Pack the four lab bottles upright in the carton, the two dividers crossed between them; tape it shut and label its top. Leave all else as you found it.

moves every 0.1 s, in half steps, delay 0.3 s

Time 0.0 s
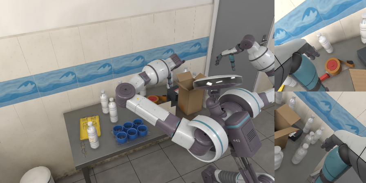C534 R668709631500600500432500574119t521486652i530630654m506630655e758732573 L542724601501600500568499426119t522514652i530370654m506370654e477683501

hold
R500498500 L500496500
R500490500e495502509 L500488500e499514507
R501480499e489498515 L501478499e498520511
R500470500e489488515 L500472500e502514513
R500462500e492478515 L500464500e502500510
R501456499500500500500e492470515 L501456499e505490510
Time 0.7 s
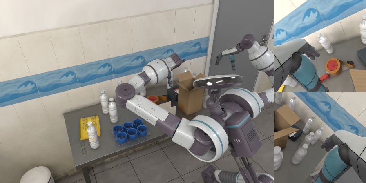C534 R668707631500600500432500574119t521486652i530630654m506630655e757732575 L542722601501600500568499426119t522514652i530370654m506370654e477685502

R501446499e489466517 L501446499501500501500e506484508
R501442499e488462519 L500442500e506482508
R500446500e491460516 L500446500e507478507
R499454501e495462509 L500454500e507474504
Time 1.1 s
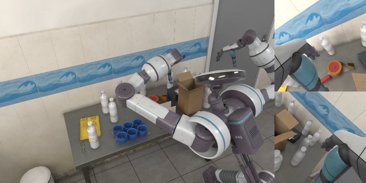C534 R668698631499600500432499574119t521486652i530630654m506630655e754726578 L542712600501600500568500426119t522514652i530370654m506370654e478683504

R500458500e497462506 L500458500e506474503
R500458500e497466506 L500458500e506474503
R500458500e495466506 L500458500e506474503
R500454500501500501500e496462504 L501454501e507468501
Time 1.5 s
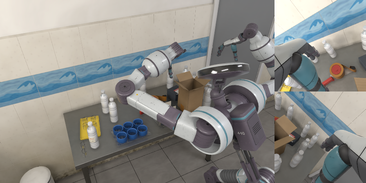C534 R668688631499600500432499574119t521486652i530630654m506630655e753720580 L542702600500600500568500426119t522514652i530370654m506370654e479680505

R501454499e497458503 L500454500e507466501
R501452499e497458506 L501452499e507468501
R500462500e496466504 L500462500e506474500
R500458500e496462504 L500458500e507470498
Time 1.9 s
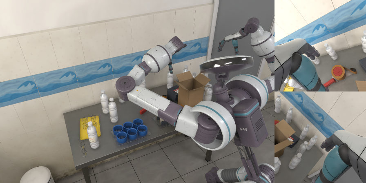C534 R668677631499600501432499574119t521486652i530630654m506630655e752710582 L542691601500600500568500426119t522514652i530370654m506370654e481672505

R500454500e497458503 L500452500e508464497
R501452499e499454501 L501450499501500501500e508462497
R501456499e500458500 L501456499e510466495
R501452499e500456500 L501454499e510464495
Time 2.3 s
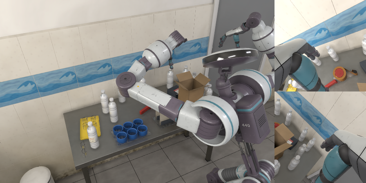C534 R668668631499600501432499574119t521486652i530630654m506630655e751701583 L542682601500600500568500426119t522514652i530370654m506370654e482665505

R500454500e501456499 L500454500e511462494
R500458500e501458499 L500456500e512464492
R500458500e503458497 L500458500e514466491
R501454499e503456497 L500456500e515466489
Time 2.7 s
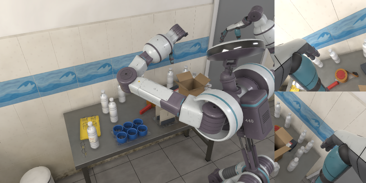C534 R668658630499600501432499574119t521486652i530630654m506630655e751692583 L543672600500600501568501426119t522514652i530370654m506370654e484657504

R501458499e503456497 L500460500e518472489
R500464500e504460493 L500466500e519476488
R497474503e507464490 L499478501499500499500e520480483
R497486503e503476494 L497490503e518496489
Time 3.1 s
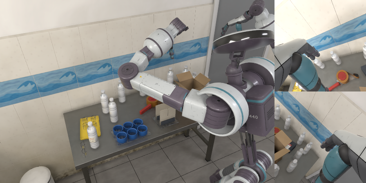C534 R668649630499600501432499574119t521486652i530630654m506630655e752682583 L543663600500600501568501426119t522514652i530370654m506370654e487650502

R497498503500500497500e497492500 L497502503499500499500e511516499
R497504503e495502506 L497512503e505524507
R499498504
hold
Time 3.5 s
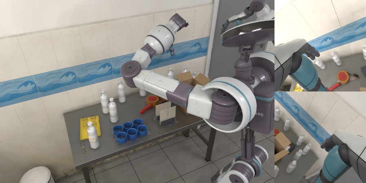C534 R668645630499600500432499574119t521486652i530630654m506630655e753677581 L542659600500600500568500426119t522514652i530370654m506370654e491647500

hold
hold
L501546482500504500500t500497501i500503501m500504500e474484463
L496600466500510500500t500494501i500507501m500507500e456488433
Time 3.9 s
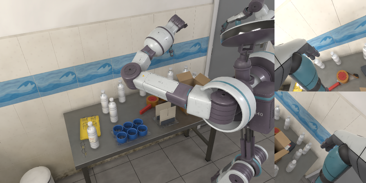C534 R668646631500600500432500573119t521486652i530630654m506630655e752677582 L542661601501600499568499426119t522514652i530370654m506370654e491651500

L489624455500512500500t500490501i500510501m500510500e453526427
L491622451501514499500t500489500i500510500m500510500e462560438
R499498499 L494624454501516499500t500490500i500509500m500511500e466576439
L497622456500518500500t500490500i500510500m500511500e473574438
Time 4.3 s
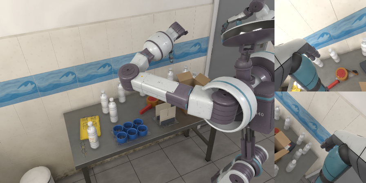C534 R668646631500600500432500573119t521486652i530630654m506630655e752677582 L542677595500600499563500423109t522507653i530378655m506377654e485651490

L498618458500518500500t500490500i500510500m500511500e479568437
L497620456500516500500t500489500i500511500m500511500e480566436
L497624459500516500500t500489500i500510500m500511500e485568440
L496616466500514500500t500489500i500511500m500511500e492568444
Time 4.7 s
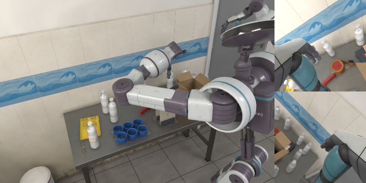C534 R668645631500600501432500573119t521486652i530630654m506630655e752677582 L541703586500600500553500415083t522494653i530391655m506391654e479666477

L496604478500510500500t500490500i500511500m500511500e501572455
L497598486500508500500t500491500i500511500m500511500
L500594492500506500500t500491500i500505500m500505500
L500584494501506499500t500493500i500505500m500505500
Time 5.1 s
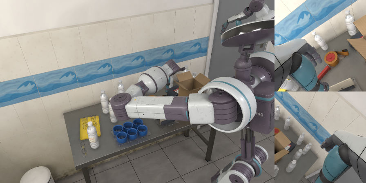C534 R668645631500600501432500573119t521486652i530630654m506630655e752677582 L540725579500600500545500411059t522482653i530403655m506403654e477677468

L500552497t500494499i500507499m500503499
L499518499t500501500i500502500m500501500
L500500500t500499500i500501500m500501500
Lt500492499i500505499m500502500
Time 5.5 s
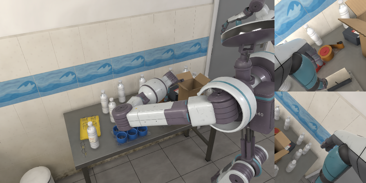C534 R668646631500600500432500573119t521486652i530630654m506630655e752677582 L540745577500600500541500409039t522472653i530413655m506412654e479691461

L500504500t499500500i500502500m500501500
L501518501t500498500i500504500m500503500e502502504
L504538501t500498501i500503501m500504501
L506544503i500505500m500504500
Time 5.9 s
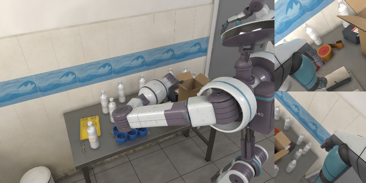C534 R668646631500600501432500573119t521486652i530630654m506630655e752677582 L540745577500600500541500409032t522467653i530417654m506414654e479692461

L504542501t500496500i500505500m500505500
L503538500t500495500i500506500m500506500
L501536499t500495500i500505500
L500522500t500496500i500506500m500505500
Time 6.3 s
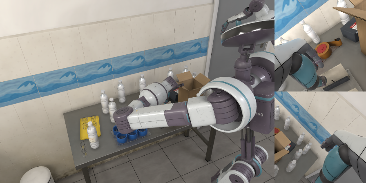C534 R668646631500600501432500573119t521486652i530630654m506630655e752677582 L541754577500600500541500409025t522466653i530422655m506418654e480696461

Lt500495500i500506500m500506500
Lt500495500i500506500
Lt500495500i500506500m500506500
Lt499495500i500505500m500506500
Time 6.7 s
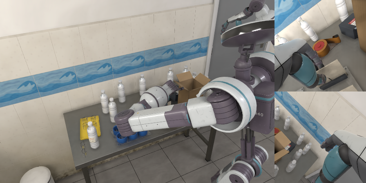C534 R668646631500600501432500573119t521486652i530630654m506630655e752677582 L541759577500600500541500409013t522460653i530429655m506425655e481698460

Lt499495500m500506500
Lt500495500m500505500
Lt501487496i500511496m500503498
Lt503474489i499520491m500507495
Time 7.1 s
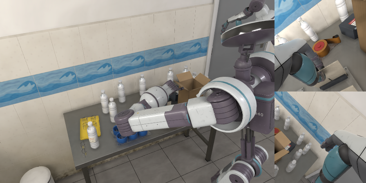C534 R668646631500600501432500573119t521486652i530630654m506630655e752677582 L541759577500600500541500409001t521455654i530434655m506433655e481698460

Lt505464482i499527487m501511493
L499494499i499526487e497490503
L499472499499500501500t505464483i500527487m501512494e495478506
L500446500499504501500e490468508
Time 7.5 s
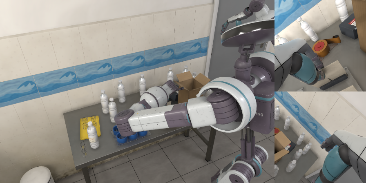C534 R668646631500600500432500573119t521486652i530630654m506630655e752677582 L541759577500600500541500409000t521452653i528435655m506434654e481698460

L501434501500516500500e484458499
L500434500499528499500e478450488
L499432499499542499500
L499434499499550499500
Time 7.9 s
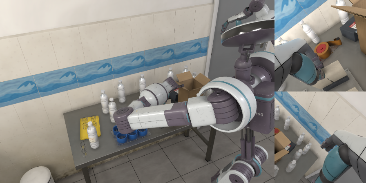C534 R668646631500600500432500573119t521486652i530630654m506630655e752677582 L541750577499600500537500407000t522452653i530436655m507435654e479692461

L499438499499552499500
L501436501500554500500
L500436500500554500500e484442488
L501440499499554499500e488446492
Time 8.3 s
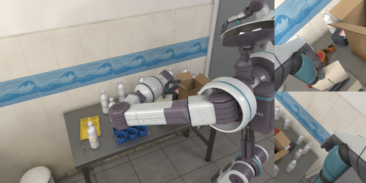C534 R668646631500600500432500573119t521486652i530630654m506630655e752677582 L541737577499600500509500400000t522452653i530436655m507435654e475684458

L502450491500554497500e492460490
L506460484500554497500
L511476473500552497500
L514486467501552496500
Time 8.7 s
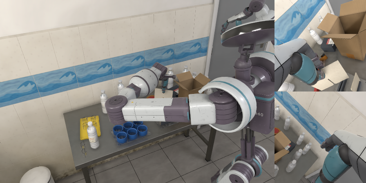C534 R668645631500600501432500573119t521486652i530630654m506630655e752677582 L541723576499600501466500406000t522452653i530436655m507435654e472670455

L515496460503554494500
L518504454501554493500
L519508452500554494500
L518506457501550496500e503516497
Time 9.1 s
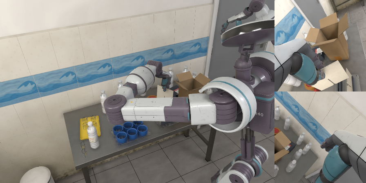C534 R668646631500600500432500573119t521486652i530630654m506630655e752677582 L544720570501600503433503426000t522452653i530436655m507435654e471670451

L511504473500532497500
Lt505464483m500511495
L501502499
hold
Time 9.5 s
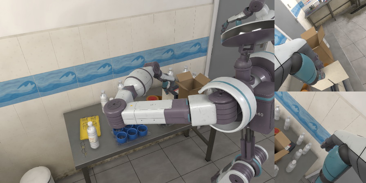C534 R668646631500600501432500573119t521486652i530630654m506630655e752677582 L548720561505600503413506451000t522452653i530436655m507435654e472674449

hold
hold
L501512501499506499500
L504524501499510499500
L504532501499508499500
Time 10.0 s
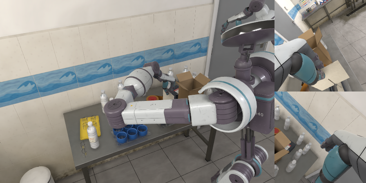C534 R668646631500600501432500573119t521486652i530630654m506630655e752677582 L548721561505600502413506452000t522452653i530436655m506434654e472674450

L500532503
L499540501
L500548500e503518497
L501560499e504522496
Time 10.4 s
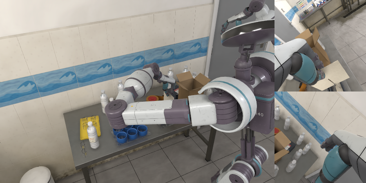C534 R668646631500600501432500573119t521486652i530630654m506630655e752677582 L549726561506600501410506456000t522452653i530436655m506434654e473677451

L500566500e506528497
L500568500e507532495
L500562500e507530495
L499544501e506520497
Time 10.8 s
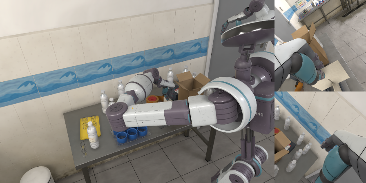C534 R668645631500600501432500573119t521486652i530630654m506630655e752677582 L549737561506600501410506456000t522452653i530436655m506434654e474682451

L500532500
L500516500
L500506500
hold
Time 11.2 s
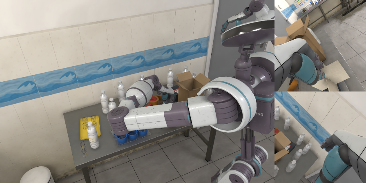C534 R668646631500600501432500573119t521486652i530630654m506630655e752677582 L549747561506600501410506456000t522452653i530436655m506434654e475687451

hold
Lt503481493i499514494m500506497
Lt499500500i500501500m500501500
Lt500501500i500499500m500499500
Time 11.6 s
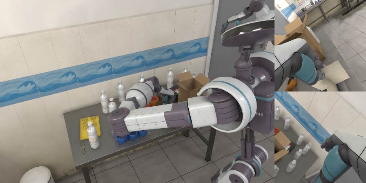C534 R668646631500600501432500573119t521486652i530630654m506630655e752677582 L549750561506600501410506456000t522452653i530436655m506434654e475688451

hold
Lt500500499i500499499m500499499
Lm500499500
Lt500504500i500495500m500494500
